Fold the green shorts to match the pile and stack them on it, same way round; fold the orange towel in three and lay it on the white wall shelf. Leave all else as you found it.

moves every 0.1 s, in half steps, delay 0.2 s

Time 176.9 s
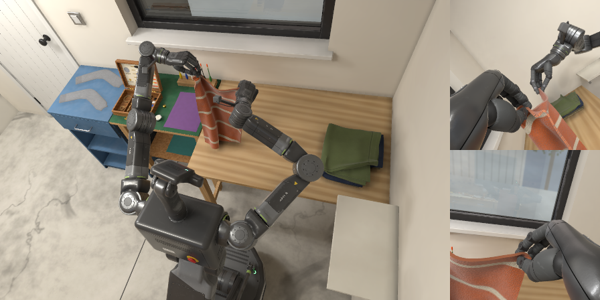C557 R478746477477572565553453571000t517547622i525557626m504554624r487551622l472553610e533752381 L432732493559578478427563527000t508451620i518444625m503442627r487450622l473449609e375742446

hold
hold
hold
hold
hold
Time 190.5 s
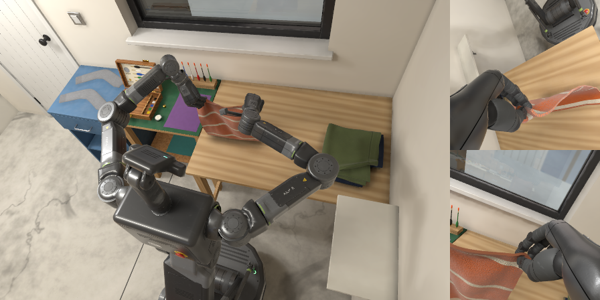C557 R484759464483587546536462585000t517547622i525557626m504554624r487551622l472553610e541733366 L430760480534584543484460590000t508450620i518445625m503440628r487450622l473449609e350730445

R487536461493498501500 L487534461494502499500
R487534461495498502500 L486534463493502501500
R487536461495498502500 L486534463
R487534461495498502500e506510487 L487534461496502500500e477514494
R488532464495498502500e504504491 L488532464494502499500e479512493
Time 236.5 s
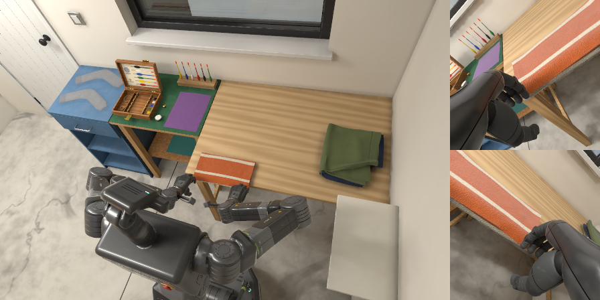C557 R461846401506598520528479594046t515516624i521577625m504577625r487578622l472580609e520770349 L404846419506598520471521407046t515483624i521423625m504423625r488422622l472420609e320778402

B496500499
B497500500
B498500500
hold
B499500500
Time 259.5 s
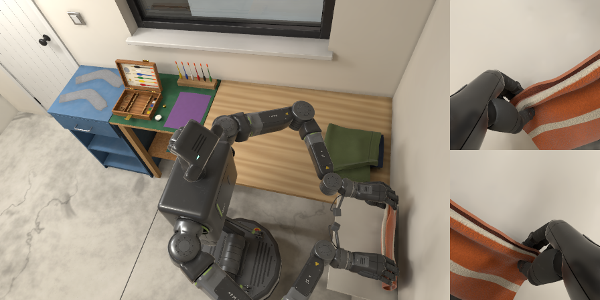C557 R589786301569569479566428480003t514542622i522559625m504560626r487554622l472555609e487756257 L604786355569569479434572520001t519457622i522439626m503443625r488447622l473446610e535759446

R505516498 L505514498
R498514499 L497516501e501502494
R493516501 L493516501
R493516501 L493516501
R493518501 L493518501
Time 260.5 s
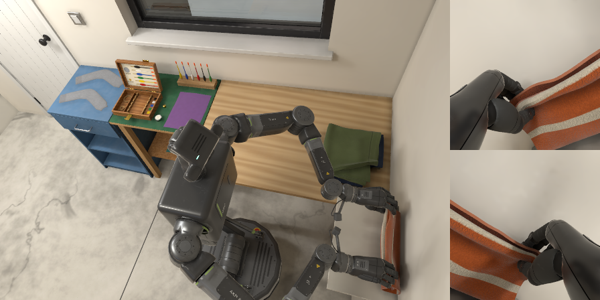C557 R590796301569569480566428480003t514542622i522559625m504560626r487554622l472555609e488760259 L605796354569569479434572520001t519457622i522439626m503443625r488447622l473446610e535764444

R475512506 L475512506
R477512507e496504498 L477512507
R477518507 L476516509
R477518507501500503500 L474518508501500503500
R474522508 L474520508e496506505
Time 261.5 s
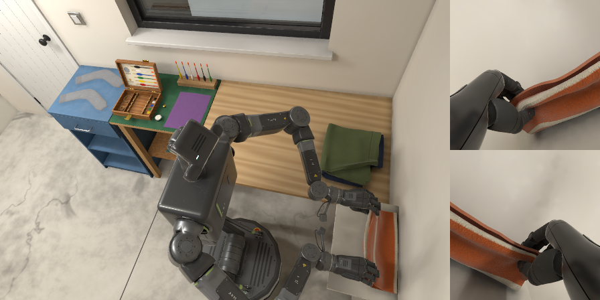C557 R578805304568570480567429480003t514542622i522559625m504560626r487554622l472555609e484765257 L594805357568570480433571520001t519457622i522439626m503443625r488447622l473446610e531768448

R482520505 L482518505
R482518505501500503500 L482518505501500503500
R482518505e499504502 L482520505
R482518505 L482518505
R488510503m501488495 L489510504
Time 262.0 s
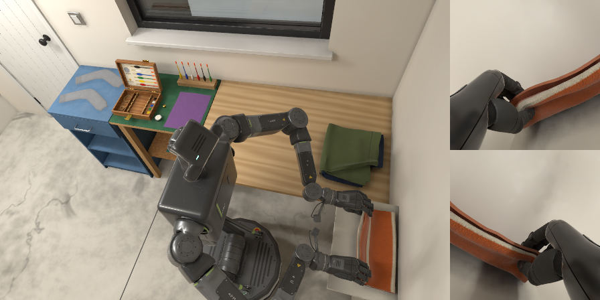C557 R573811306567571480568430480003t514542622i522559625m504560626r487554622l472555609e482769257 L589810359567571480432570520001t519457622i522439626m503443625r488447622l473446610e530771449

L495502502
R498498499
hold
Rt505529485
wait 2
R492502503i498481492 L492502503499500502500
R485508504501500503500 L485508504501500503500
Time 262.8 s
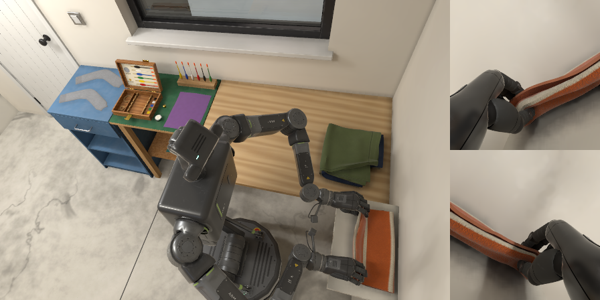C557 R571813306567572480569430480003t514541622i522559625m505560626r487554622l472555609e482769258 L587813360567572480431570521001t519457622i522439626m503443625r488447622l473446610e529773450

R481510507 L481510507501500503500
R482510505501500503500 L481510507501500503500
R482508505r500498500 L482508505
R485506504501500503500 L485506504501500503500
R485506504 L485506504
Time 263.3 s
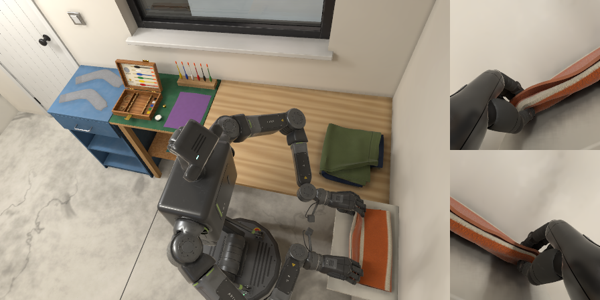C557 R568816307565573481570432479003t515541623i523558625m505560626r487554622l472555609e480771257 L583816361565573481430568521001t519457622i522439626m503443625r488447622l473446610e527774451

R487506505501500503500 L487506505501500503500e501496503
R489504504 L490504502
hold
hold
hold
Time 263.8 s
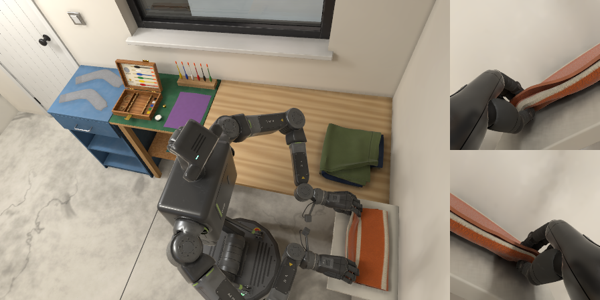C557 R565817308564574481571433479003t515541623i523558625m505560626r487554623l472555609e480772257 L581817362565574481429567521001t519457623i522439626m503443625r488447622l473446610e527774451

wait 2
Rt504527487i497483493m500489495r501499499 L497498501t500475487i498519493m501508497l500499500
R497498501t502514494i497490496m499493497r501502499l500503500 L496496500t498488495i499512496m501504499r500497500l500496500
R497496501499500502500t501499500i498499499m499498499r500505499l500506500 L497496501501500503500t496503500i499504499m501499500r500494500l500495500
Rt501493501i498502500m500500499r500506499l500507500 L498494499t496509502i500501500m500497501r500493500l500494500
R498494499501500503500t501490501i499504500m500503499r500508500l500508500 Lt495512501i500498499m500494500r500493500l500494500
Rt501492501i499502500m500501499r500504500l500504500 L498494499t496509501i500500499m500496500r500497500
R498496499t501488501i500506500m500505500r500506500l500506500 L497496501t497513501i500495500m500493500r500494500l500493500
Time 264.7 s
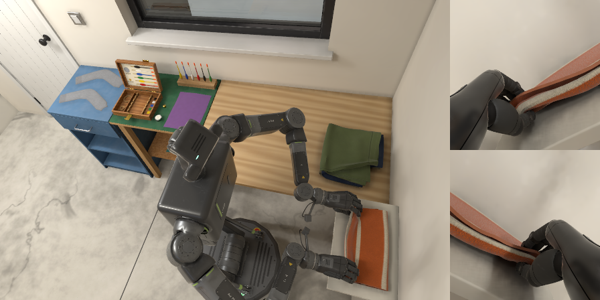C557 R565817308564575481572434479010t515536623i521561625m504561625r487560621l472562609e480771257 L581817362564575481428566521010t516464624i521439626m504439625r488440622l473439610e527773452

R497496501t501489501i500503500m500503500r500503500l500503500 L497496503501500503500i500497500m500498500r500497500l500496500
R495494502t500486501i500504500m500505500r500505500l500505500 L495496502t498515501i500495500m500496500r500494500l500494500
R492496503501500503500t500486501 L492496503i500498500m500499500r500497500l500497500
R489496504t500485501i500504500m500504500r500504500l500504500 L489496504t499516501i500496500m500496500r500495500l500496500
R489498504t500485501i500504500m500503500r500504500l500504500e503494499 L489498504501500503500t499515501l500497500
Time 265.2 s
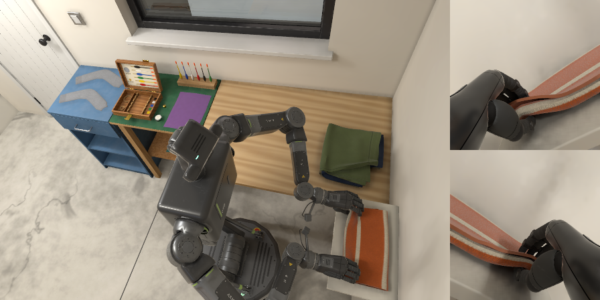C557 R565816308563575481572434479023t516529623i521566625m504566625r487567621l472568609e480771257 L581815362563576481428565521022t514471623i521434625m504434625r488434622l473431610e528773452

R488498503501500503500t500485501i500504500m500503500r500504500l500504500 L489498504t500516500i500496500m500496500r500496500l500496500
R488498503t499486501m500503500 L489498504t500515500i500497500m500497500l500497500
R480500506 L480500506t500514501
R470502508t499488501i500501500r500501500l500501500 L470502508t500513501i500498500r500499500l500498500
R463502509 L463502509i500499500m500499500
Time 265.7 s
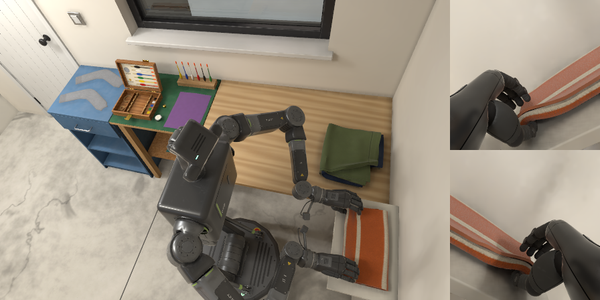C557 R563814309562576482573436478035t516521623i521571625m504571625r487572621l472574609e480770256 L579814362562576482427565521036t514480623i521429625m504429625r488428622l473426610e527772453

R463502509t499490502i500501500m500501500r500501500l500502500 L462502511t500510501i500499500m500499500r500499500
R465502510 L464502512t500509502e493502510
R465504510t499492501i500501500r500501500 L466504511t500508502i500499500m500499500r500499500l500499500e496500509
R464504512e496506500 L465502510t500508501
R465502510499500502500t498491500i500502500m500501500r500502500l501501500e496504498 L463500509501500503500i500498500m500498500r500498500l500498500
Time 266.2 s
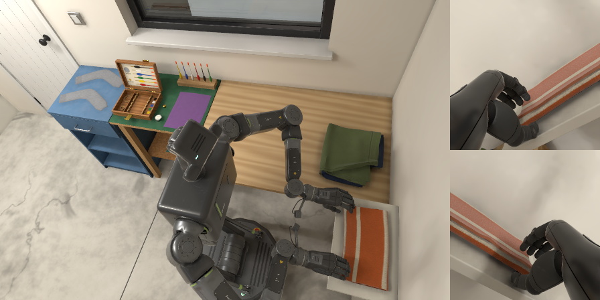C557 R555814311562576482573436478038t516519625i521572625m504573625r487573622l472576609e477771255 L571814365562576482427565521039t515481624i521428625m504427625r488427622l473425610e525773456

R465488510499500506500e497496497 L465488510502500505500
R467470509502500510500t500499500i500502500m500502500r500502500l500502500e497488492 L467470509503500508500t500498500i500498500m500498500r500498500l500498500
R467460509504500511500t501505500e500482491 L469460510503500512500t500494500
R468460507504500511500i500502500m500502500r500502500l500502500e502482492 L468460507505500513500t500495500i500498500m500498500r500498499l500498500
R469460510503500512500 L470460508505500513500
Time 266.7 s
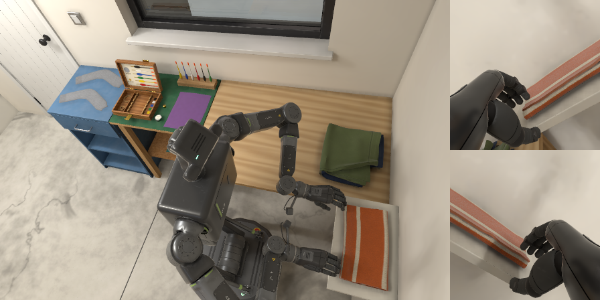C557 R546811314558580483576439478047t514512625i521575625m504574625r487575622l473577609e476771254 L562811367558579483424561522047t515487625i521425625m504425625r488425622l472423610e524772458

R472460509505500513500m500502500l500502500 L470460508503500512500r500498500
R478454505504500515500i500501500l500501500 L479454508503500512500
R486446502504500515500t500500499i500501500r500501500l500501500 L485446504504500515500t500501500i500499500m500499500l500499500
R490444502505502518500e515464496 L491442500505500518500
R492442503505500518500t500499500i500501500m500501500r500502500l500501500e517460497 L493442501505500518500i500499500m500499500r500499500l500498500
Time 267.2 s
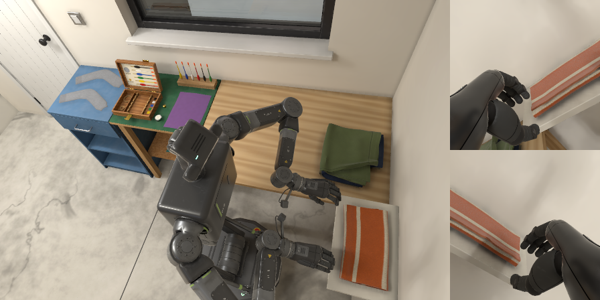C557 R539801316548586486583450476045t515517625i521577625m504577625r487577622l472579609e477766252 L555801369549586485417551524045t515483625i521424625m504423625r488422622l472421610e526767460

R492442503505500518500i500501500r500501500l500501500e515460496 L493442501506500516500i500499500m500499500
R493442501506500516500t500498500i500502500m500502500r500501500l500502500e512462497 L492442503506500516500t500501500i500499500m500499500
R492442503506500516500t500499500i500501500l500501500 L490442502505500518500m500499500r500499500
R490444502505500518500t500499500i500501500r500501500l500501500 L490444502505500518500t500502500i500498500m500499500r500499500l500499500e516456494
R490444502505500518500i500501500l500501500 L490442502506500516500i500499500m500499500r500499500
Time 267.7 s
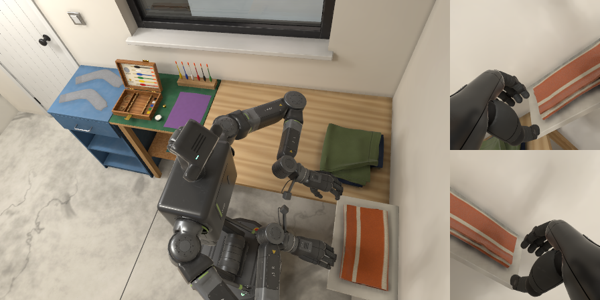C557 R537786316534594490590465473048t515515624i521578625m504579625r487579621l472581609e481755251 L553786370533594490410535526048t515485625i521422625m504422625r488421622l472419610e530756459

R493446501504500515500 L491446500506500516500
R495464502502500510500 L493464501
hold
hold
L498498499500500500500
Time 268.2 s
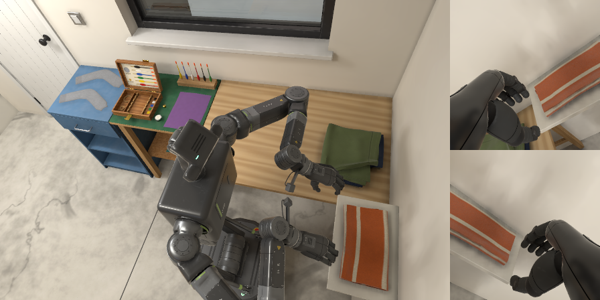C557 R536776317523597493593476472049t515514624i521579625m504579625r487579621l472582609e483749251 L551776371524597493407525527050t515486625i521421625m504421625r488421622l472418610e533749457

hold
hold
hold
R496498500
hold
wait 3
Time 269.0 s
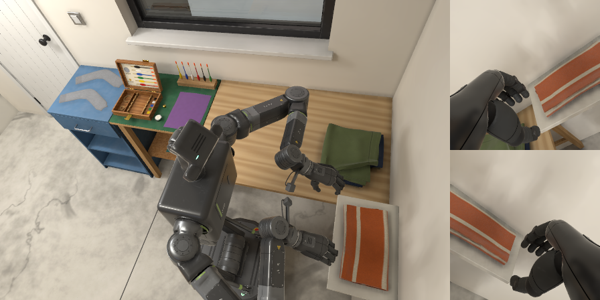C557 R535776317523597493593476472049t515514624i521579625m504579625r487579621l472582609e483749251 L551776370524597493407525527050t515486625i521421625m504421625r488421622l472418610e533749457

hold
hold
hold
L497498501
hold
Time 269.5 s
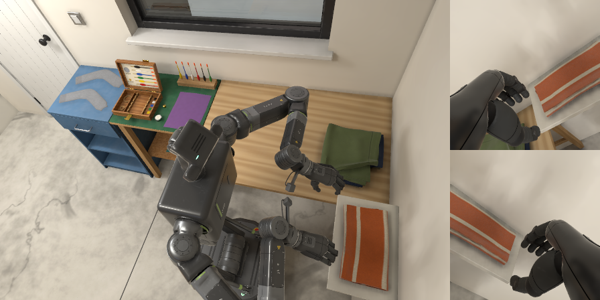C557 R535776317523597493593476472049t515514624i521579625m504579625r487579621l472582609e483749251 L551776370524597493407524527050t515486625i521421625m504421625r488421622l472418610e533749457

hold
hold
hold
hold
hold
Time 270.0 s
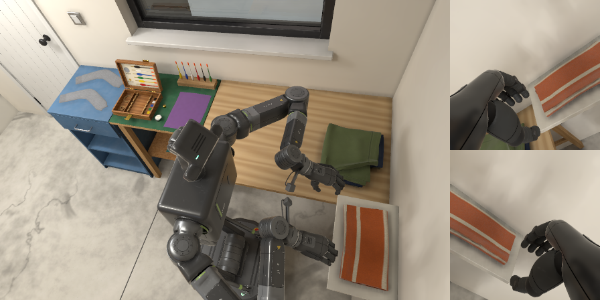C557 R535776317523597493593476472049t515514624i521579625m504579625r487579621l472582609e483749251 L551776370524597493407525527050t515486625i521421625m504421625r488421622l472418610e533749457

done
